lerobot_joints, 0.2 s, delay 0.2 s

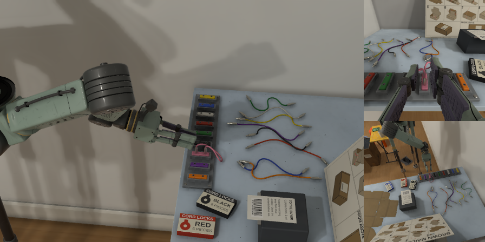R joints 29 123 -123 144 29 -98 -39, 702 77 78, 94 -21 -27, -22 -98 1, 21. Torso joints 602. Base. Camera 575 -969 1015, 8 76 -64, 99 -10 0
{"j1.pos": 28.5, "j2.pos": 123.3, "j3.pos": -122.6, "j4.pos": 144.4, "j5.pos": 28.9, "j6.pos": -98.4, "j7.pos": -38.7, "grip.pos": 18, "t1.pos": 602.3, "forward.pos": 0.0, "left.pos": 0.0, "turn_left.pos": 0.0}

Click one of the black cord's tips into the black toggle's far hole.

{"j1.pos": 44.4, "j2.pos": 114.7, "j3.pos": -92.5, "j4.pos": 121.8, "j5.pos": 68.1, "j6.pos": -76.6, "j7.pos": -92.0, "grip.pos": 30, "t1.pos": 602.2, "forward.pos": 0.0, "left.pos": 0.0, "turn_left.pos": 0.0}
